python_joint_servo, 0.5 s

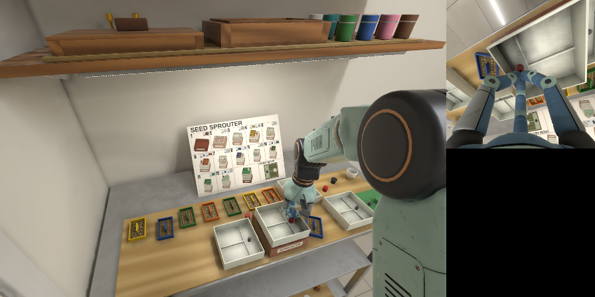R joints 20 17 107 4 47 -58, 421 -159 101, 1 -1 -100, 81 58 0, 0, tips 0 -7 147, 7 3 147, -6 3 147. Torso joints 235. Base. Head -16 34. Camera 61 185 661, 80 -23 -56, -28 -96 0
arm.servo_j([0.351, 0.294, 1.862, 0.070, 0.815, -1.018])
arm.gripper.move(0.000)
arm.move_thumb(0.000, -0.007, 0.147)
arm.move_index(0.007, 0.003, 0.147)
arm.move_middle(-0.006, 0.003, 0.147)
torso.move(0.235)
base.move(0.000, 0.000, 0.000)
head.move(-0.279, 0.595)

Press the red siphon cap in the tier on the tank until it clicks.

arm.servo_j([0.352, 0.288, 1.857, 0.069, 0.827, -1.018])
arm.move_thumb(0.000, 0.004, 0.141)
arm.move_index(-0.008, -0.005, 0.137)
arm.move_middle(0.009, -0.005, 0.137)
